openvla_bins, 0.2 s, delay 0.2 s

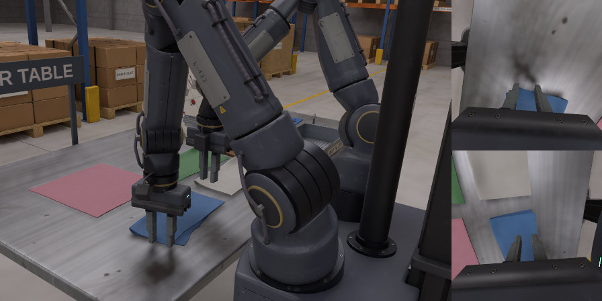R -41 62 1044, -5 94 33, 84 22 -50, 20. L -134 183 884, -5 94 33, -95 -14 28, 30. Base. Camera 491, 5 -94 -33

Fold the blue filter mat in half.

128 128 128 128 128 128 46 128 129 128 128 128 128 70 128 128 128
